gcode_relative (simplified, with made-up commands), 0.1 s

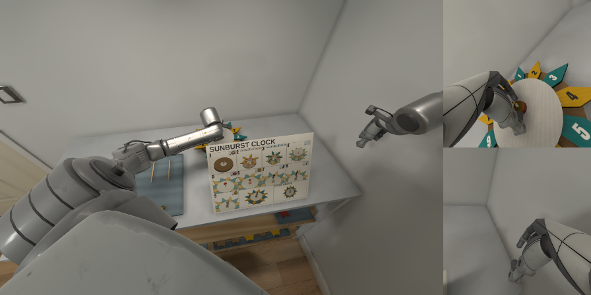R 760 -130 1112, 1 14 -99, 99 -10 0, 17, tips 16 28 122, 18 74 124, 7 47 80, -11 44 72. L 657 443 901, -1 -1 -100, -90 -43 1, 15, tips 16 -29 122, 18 -73 124, 7 -48 76, -11 -43 69. Base. Head 35 48. Camera 120 47 1548, 54 38 -75, 57 -82 0

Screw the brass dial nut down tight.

T1 G91 G1 X0.2 Y-0.4 Z-0.2 A0.0 B0.0 C0.0 S16.7
T2 G91 G1 X-0.5 Y-0.3 Z-0.4 A0.0 B-0.2 C12.0 S15.9
